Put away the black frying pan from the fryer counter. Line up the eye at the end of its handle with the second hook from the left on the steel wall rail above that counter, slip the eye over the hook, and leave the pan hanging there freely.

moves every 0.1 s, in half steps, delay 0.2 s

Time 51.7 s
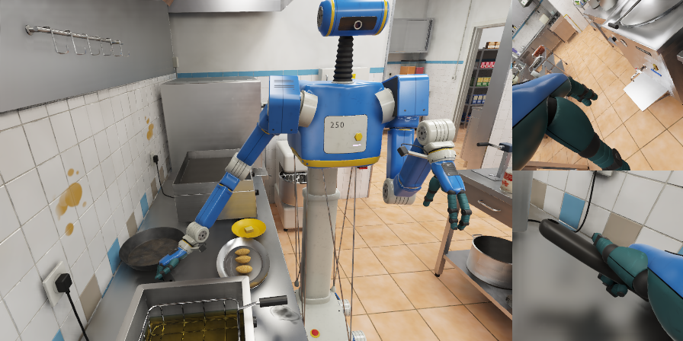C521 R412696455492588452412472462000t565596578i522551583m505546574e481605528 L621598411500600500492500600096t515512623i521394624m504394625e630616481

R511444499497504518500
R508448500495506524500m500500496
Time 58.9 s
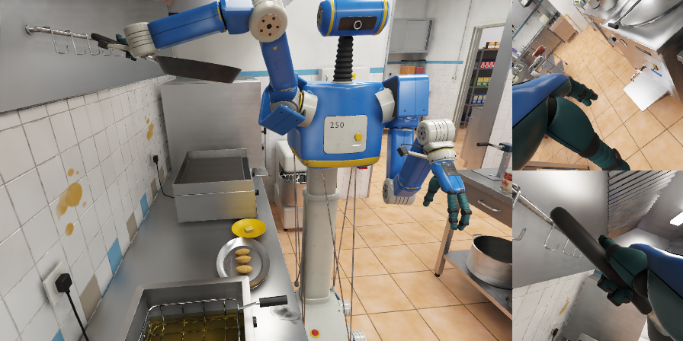C521 R399500488450566556493432573000t556602576i522538573m506534564e509473449 L621598411500600500492500600096t515512623i521394624m504394625e630616482

R468494516512490487500e474502509
R470496516510490486500e474502509
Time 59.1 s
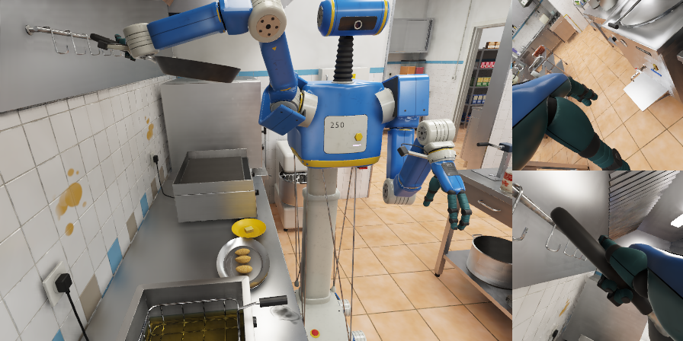C521 R397500489450565557492431572000t556602576i522538573m506533564e507474449 L622598411500600500492500600096t515512623i521394624m504394625e630616482

R476496512508494488500e476502510
R484496506505496491500e479500508
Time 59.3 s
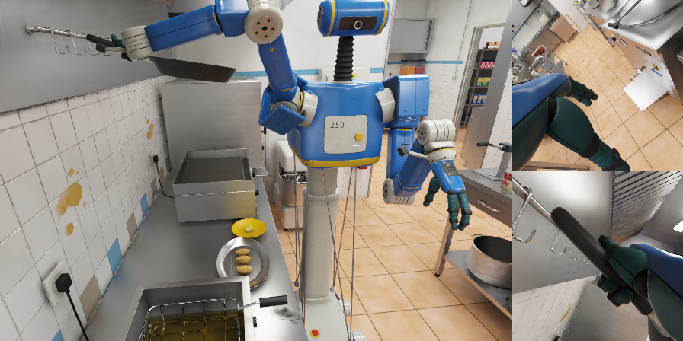C521 R394500490448564557489429569000t556602576i522538573m506533564e505475448 L621598411500600500492500600096t515512623i521394624m504394625e630616482

R491496503e483498509
Rm499505493e489496509
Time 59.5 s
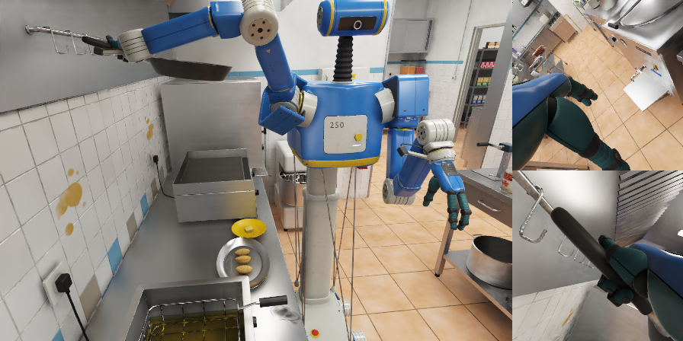C521 R390500491448563558486427567000t556602576i522538573m506533564e503475449 L621598411500600500492500600096t515512623i521394624m504394625e630616481

R505494504500500485500e493496510
R508492502499500483500e497494512
